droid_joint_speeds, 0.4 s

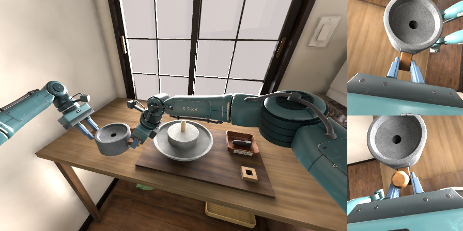R joints 98 -8 -106 64 -66 48 -19, 493 207 79, 7 51 -86, 99 -12 1, 28. L joints 71 56 -57 59 104 -101 87, 516 398 80, -6 -52 -85, -99 12 0, 28. Torso joints 258. Base. Head 7 32. Camera 120 12 447, 84 11 -53, 13 -99 0

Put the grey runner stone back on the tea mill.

[0.26, 0.21, 0.16, 0.12, 0.16, 0.25, -0.05, 1.00, 0.29, -0.11, 0.07, 0.07, 0.00, -0.23, 0.33, 1.00, 0.001, 0.000, 0.000, 0.000, 0.00, 0.00]
